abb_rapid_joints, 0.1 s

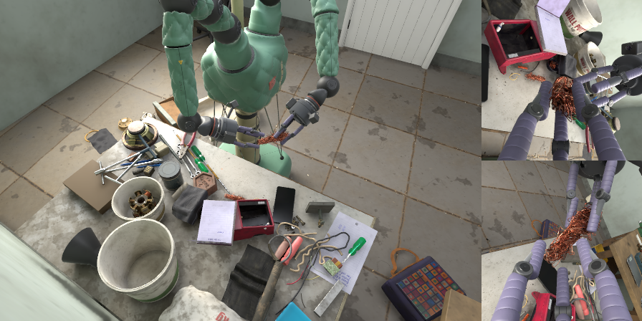R joints 73 25 3 115 -119 -66 120, 337 -472 254, 73 53 -44, 45 11 88, 41. L joints -39 67 14 68 72 47 133, 403 -436 258, -31 -84 -44, -31 -35 88, 27. Torso joints 299. Camera 692 -1106 1023, -36 52 -77, 85 52 -4
T_ROB_R: MoveAbsJ [73.2,25.4,2.6,115.2,-119.4,-66.1,119.8], vmax, fine, tool0;
T_ROB_R: g_MoveTo 41.4;
T_ROB_L: MoveAbsJ [-38.6,67.5,13.8,68.4,72.3,46.8,132.5], vmax, fine, tool0;
T_ROB_L: g_MoveTo 26.7;
Set_torso [299.3];

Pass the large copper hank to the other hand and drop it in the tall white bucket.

T_ROB_R: MoveAbsJ [77.0,23.1,2.3,116.5,-117.4,-65.5,121.9], vmax, fine, tool0;
T_ROB_L: MoveAbsJ [-39.6,65.7,13.3,68.9,70.6,45.7,131.6], vmax, fine, tool0;
T_ROB_L: g_MoveTo 0.3;
